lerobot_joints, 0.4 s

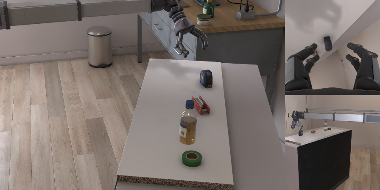R joints 42 271 294 -43 -76 5, 765 -858 142, -26 -66 -70, 79 -57 24, 78, tips 18 -48 147, 18 47 146, -18 47 146, -18 -47 146. Torso joints 889. Camera -839 -1549 818, 76 46 -46, 52 -86 1
{"j1.pos": 41.8, "j2.pos": 271.4, "j3.pos": 293.6, "j4.pos": -43.5, "j5.pos": -76.0, "j6.pos": 5.2, "grip.pos": 62, "thumb_x.pos": 18.4, "thumb_y.pos": -47.5, "thumb_z.pos": 146.8, "index_x.pos": 18.4, "index_y.pos": 46.8, "index_z.pos": 146.4, "middle_x.pos": -18.4, "middle_y.pos": 46.8, "middle_z.pos": 146.4, "ring_x.pos": -18.4, "ring_y.pos": -46.8, "ring_z.pos": 146.4, "t1.pos": 889.4}

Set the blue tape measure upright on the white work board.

{"j1.pos": 44.4, "j2.pos": 293.8, "j3.pos": 315.7, "j4.pos": -44.6, "j5.pos": -79.6, "j6.pos": 10.5, "grip.pos": 62, "thumb_x.pos": 18.4, "thumb_y.pos": -47.3, "thumb_z.pos": 146.9, "index_x.pos": 18.4, "index_y.pos": 47.2, "index_z.pos": 146.4, "middle_x.pos": -18.4, "middle_y.pos": 47.2, "middle_z.pos": 146.4, "ring_x.pos": -18.4, "ring_y.pos": -47.1, "ring_z.pos": 146.4, "t1.pos": 889.4}
